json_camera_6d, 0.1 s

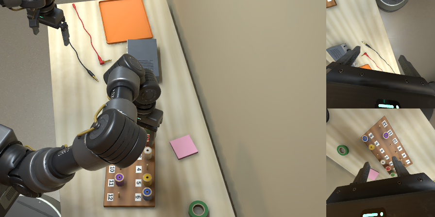R -69 87 1262, -10 70 71, -92 -34 20, 63. L -380 -247 1426, -4 58 81, -91 -35 21, 110. Camera 1290, 4 -58 -81
{"right": {"position": [-0.069, 0.087, 1.262], "rotation": [-0.378, 0.629, -0.679, -0.920, -0.335, 0.202], "gripper": 0.063}, "left": {"position": [-0.380, -0.247, 1.426], "rotation": [-0.404, 0.736, -0.543, -0.914, -0.349, 0.206], "gripper": 0.110}}

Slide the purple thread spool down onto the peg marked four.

{"right": {"position": [-0.102, 0.128, 1.272], "rotation": [-0.357, 0.554, -0.752, -0.924, -0.330, 0.195], "gripper": 0.052}, "left": {"position": [-0.380, -0.247, 1.426], "rotation": [-0.404, 0.736, -0.543, -0.914, -0.349, 0.207], "gripper": 0.110}}
